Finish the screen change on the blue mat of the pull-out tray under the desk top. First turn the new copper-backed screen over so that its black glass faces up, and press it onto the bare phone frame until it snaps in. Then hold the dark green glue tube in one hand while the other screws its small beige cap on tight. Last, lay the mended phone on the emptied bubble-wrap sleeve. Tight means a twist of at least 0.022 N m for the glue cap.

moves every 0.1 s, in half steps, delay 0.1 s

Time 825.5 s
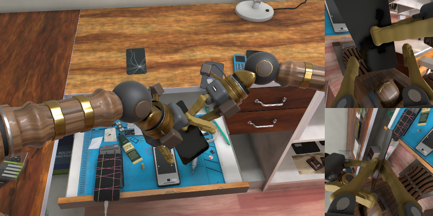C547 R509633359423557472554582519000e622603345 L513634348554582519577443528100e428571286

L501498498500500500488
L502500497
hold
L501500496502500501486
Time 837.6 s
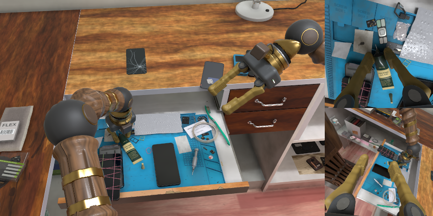C547 R529618366423558472466501594048e632614344 L463701405491598515584500554025e455602333

hold
hold
hold
L501486496
L501472496
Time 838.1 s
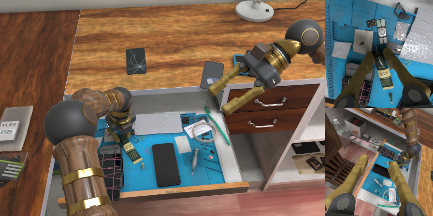C547 R529618366423558472466501594048e632614344 L463701405491599515584500554023e455602333

L500448490
L501428481e496482492
L505410462e488460479
L509398443500494497500
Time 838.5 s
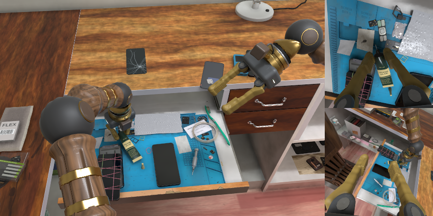C547 R529618366423558472466501594048e632614344 L462695405491598515584500554022e454597331

L522396422500482490500
L535398410501464478500
L553406402501446468500
L565412399498432459500e471446437
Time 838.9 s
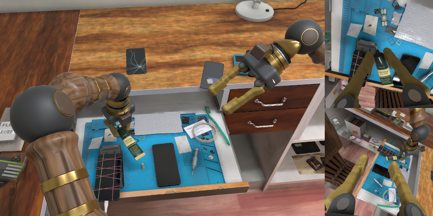C547 R529618366423558472466501594048e632614344 L465678394495599515579495561022e450582321

L571416398494424454500e471456437
L574416398489420453500e469462436
L574416398483420451500e474466437
L576414397481422452500e477470436
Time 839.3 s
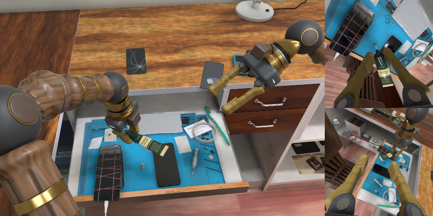C547 R528618366423558472466501594048e632614344 L476664377513598515545481587022e445570305

L575416399476424451500
L575416406475426453500
L577418430474434457500
L580422457478444462500
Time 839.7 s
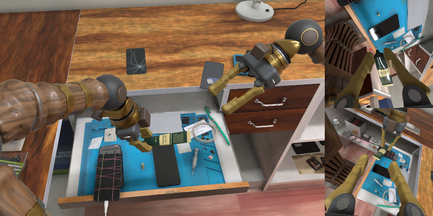C547 R528618366423558472466501594048e632614344 L489650361533593514498486599022e441562289

L570436484484458471500
L557452499491470481500
L534472505495484489500
hold
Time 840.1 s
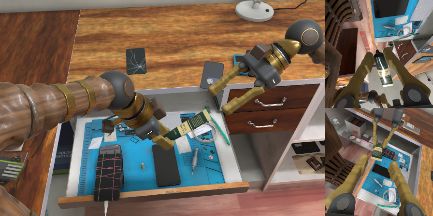C547 R529618366423558472466501594048e632614344 L501639356545588516469499595022e443558283

hold
hold
hold
R498506496499500504500
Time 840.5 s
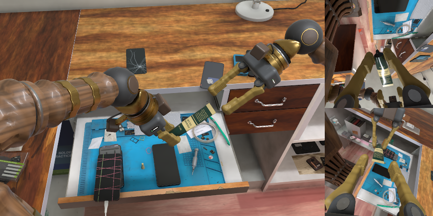C547 R528618366423558472466501594048e632614344 L503638357547587517466500594022e444558283

R492514494497500508500
R484528491495500511500
R472534487493502513500
R460540484
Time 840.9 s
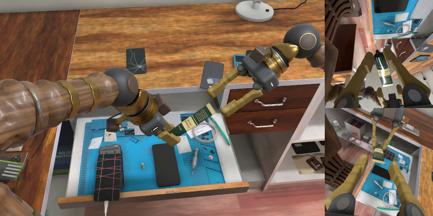C547 R527620366421554471466501594048e632617344 L503638357547587517466500594022e444558283

R449538478498500506500
R443536476
R444534475
R452528478
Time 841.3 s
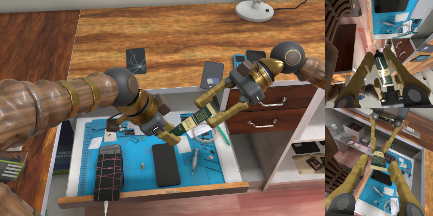C547 R520627363419550470466501594048e629621346 L503638357547587517466500594022e444558283

R463522483
R475512487
R486506492
hold
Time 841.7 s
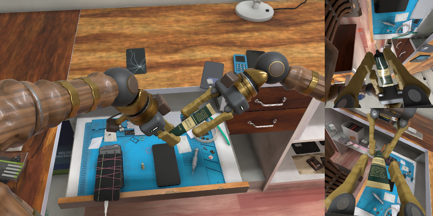C547 R512631361419550470466501594048e625622347 L503638357547587517466500594022e444558283

hold
hold
R501500496500502500483
hold
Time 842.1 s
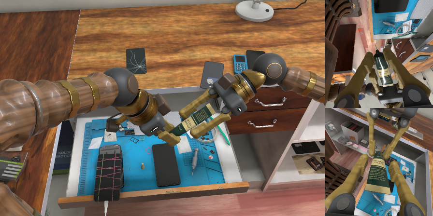C547 R512631360419550470466501594048e624623348 L503638357547587517466500594022e444558283

hold
hold
hold
R500498497500500500494
hold
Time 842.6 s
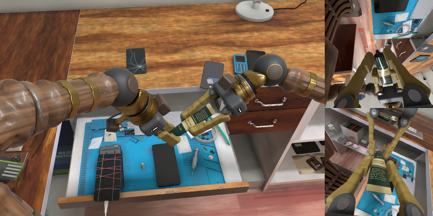C547 R512632360419550471467501594031e625623348 L503638357547587517466500594022e444558283

hold
hold
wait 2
L501498496500500500506
hold
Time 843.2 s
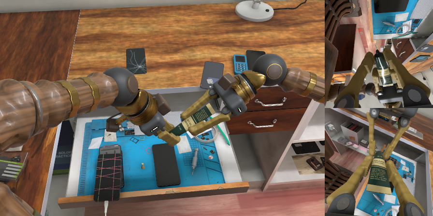C547 R512632360419550471467501594028e625623348 L503638357547587517466500594022e444558283

hold
hold
L500498497500500500516
L498496496
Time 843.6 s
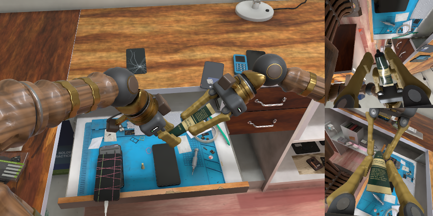C547 R512632360419550471467501594028e625623348 L503638357547587516466500594028e444558283

L494486495
L484468491
L468454497e484510506
L447448509e477516511
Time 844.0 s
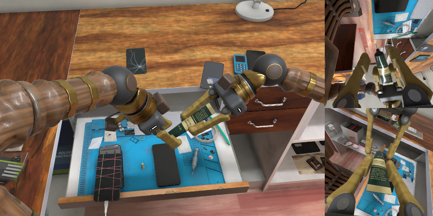C547 R512632360419550471467501594028e625623348 L502636357547587516466501594044e444558282

L431464527500500503500e478524531
L423492546500504507500
R502496497505496504500 L433536548499508514494
R504492498513492507500 L452580542498514523500
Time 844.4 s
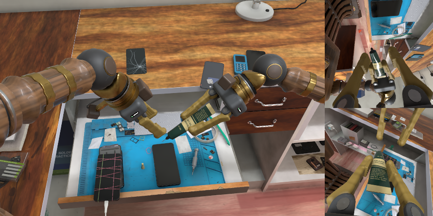C547 R512632360419550471467501594028e625623348 L492630360546587516467500594044e439560280

R508486499524484515500 L472614529497518532491
R514478498540476524500 L486632519495522538500e557526620
R517472497555468532500 L491638516495524541494
R518468498565462537500 L494640515494526540500
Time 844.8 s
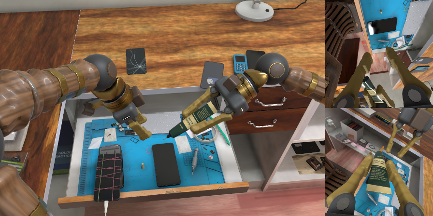C547 R513630360417548470460488591028e625625347 L485646367533594510476498597033e444562292

R518466498570462540500 L491638516493526537497
R519464501571462541500 L489634519494522533500
R518466498573464543500 L480628520495518528500e555578611
R518464498574466541500 L475620521496514522500e538586601
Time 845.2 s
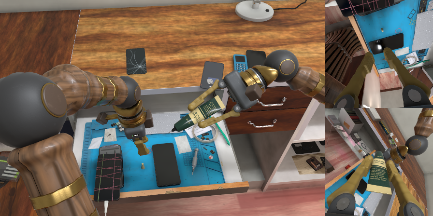C547 R516624361414541469450446567028e627630347 L484670371513599503491498600024e456567309

R517466497574468541500 L470606521498510516500
R518464498576470542500 L472588519499508512500
R518466498576470542500e491530499 L479562512500506507500
R518466498576472542500e493520500 L488534506
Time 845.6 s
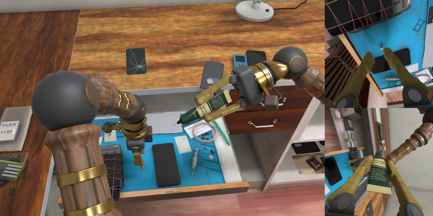C547 R519619361411534469458413527028e627636346 L479689375502600500499500600024e462577322

R518464498576474542500e494522498 L494514501
R518466498576476542500 L498502499502500501500
R517468497568480539500
R514474498554484531500
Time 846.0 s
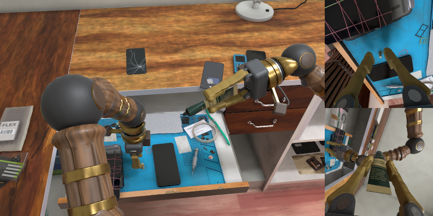C547 R522613361409526468480404480028e628639345 L478694376500600500500500600024e463580325

R510482497536490521500
hold
R501496496509498504500
hold
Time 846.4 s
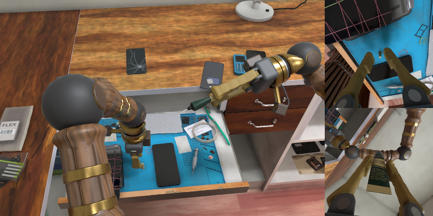C547 R524610362408521467496411455028e627642345 L478693376500600500500500600024e463580325

hold
hold
L505504496
L512510497500500500496
L520520497
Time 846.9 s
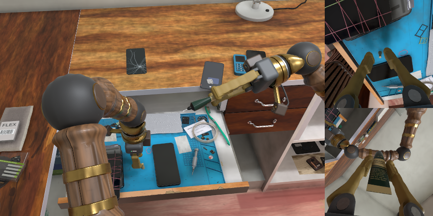C547 R524610362408521467497411454028e626642345 L478694376500600500500500600024e463580325

R501498498 L522528496
L517536497
L510538497
L502532497
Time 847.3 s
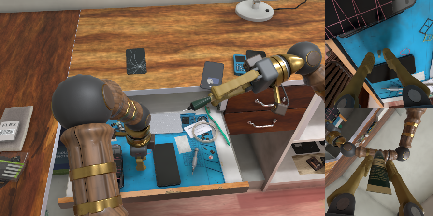C547 R524610362408521467497411454028e626642345 L481698376500600500500500600020e466583327

L501524496
hold
hold
L501502496
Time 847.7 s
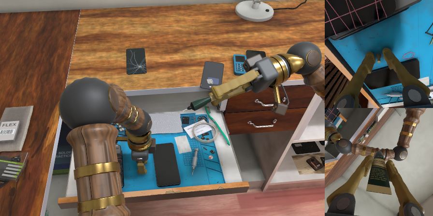C547 R524610362408521467497411454028e626642345 L481703376500600500500500600020e467586329

hold
L501502496500500500490
hold
hold
L501502496500500500497
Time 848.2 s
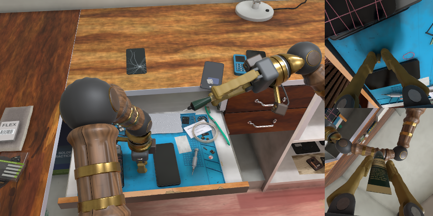C547 R524610362408521467497411454028e626642345 L481703376500600500500500600010e467586329

hold
hold
L501502496500500500496
hold
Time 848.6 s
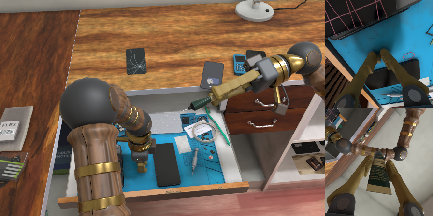C547 R524610362408521467497411454028e626642345 L481703376500600500500500600009e467586329

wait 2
L501490496
L501474496
L504446495
L506420492
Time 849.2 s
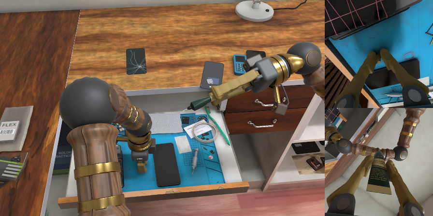C547 R524610362408521467497411454028e626642345 L481702376500600500500500600009e467585329

L512396484501498498500e483458468
L515382476502494494500e474450457
L516382467505478479500e446454444
L516390464507460463500e421466436
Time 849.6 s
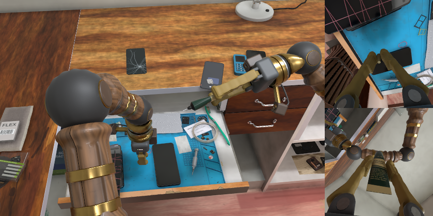C547 R524610362408521467497411454028e626642345 L483687374501600501499499600009e465575321

L511402464507442446500e387486428
L508410464505430432500
L507414463499426423500
L505414462492428418500
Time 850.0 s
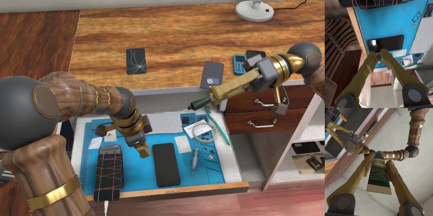C547 R524610362408521467497411454028e626642345 L485669368526596509470499595009e449567305

L505414462486432416500
L505412462480438414500
L504412461473442411500e389594428
L504410461467450409500e403602433
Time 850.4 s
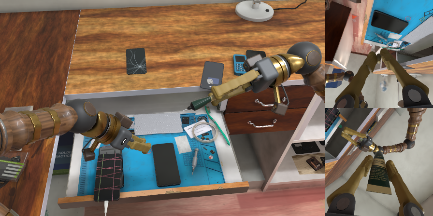C547 R524610362408521467497411454028e626642345 L486655362562575522440528575009e425574287

L500408458461456408500e417610440
L500408456459464406500
L497406453454472406500
L495408452453482405500e455618463
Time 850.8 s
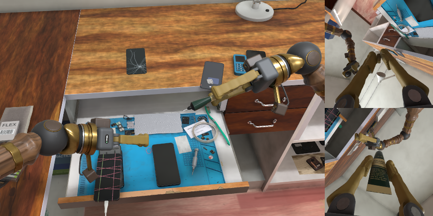C547 R524610362408521467497411454028e626642345 L487640356586540531450572547009e409592271

L495408452451494403500e464624474
L497410453447500405500e477614488
L510420465436502414500e493538510
L530432482421506428500e506472539
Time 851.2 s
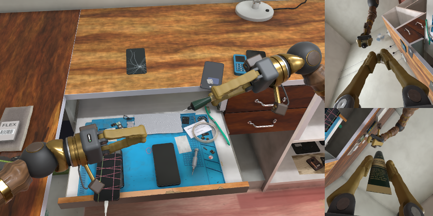C547 R524610362408521467497411454028e626642345 L487626350595498532496598519009e402615263

L558454502403512443500
L575470519396518453500
L572482523408520463500
L560488519428516473500
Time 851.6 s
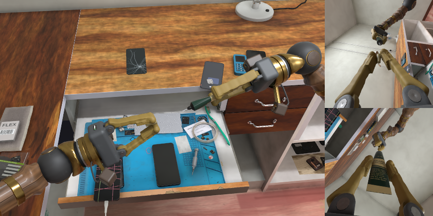C547 R524610362408521467497411454028e626642345 L495616351592479533532589468009e403609269

L535492510457508484500
hold
L502496497494500498500
hold
